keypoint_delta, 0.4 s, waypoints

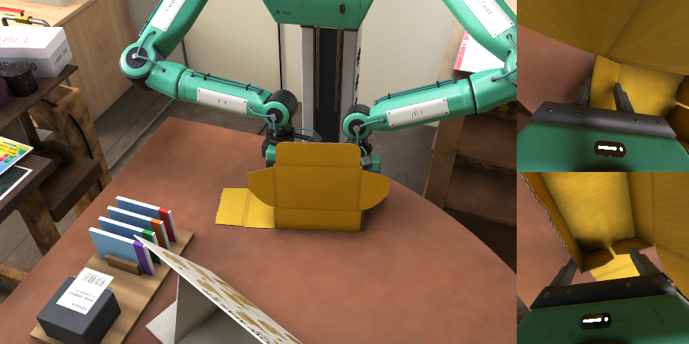R -6 940 1003, -4 99 -16, -26 -16 -95, 101. L 173 960 938, -4 95 -32, -99 0 12, 43. Base. Camera 1011, -5 67 74, 100 7 0

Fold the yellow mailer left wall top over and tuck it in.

R498514496502493511504509518 L507525494519503505486503509 B500500500
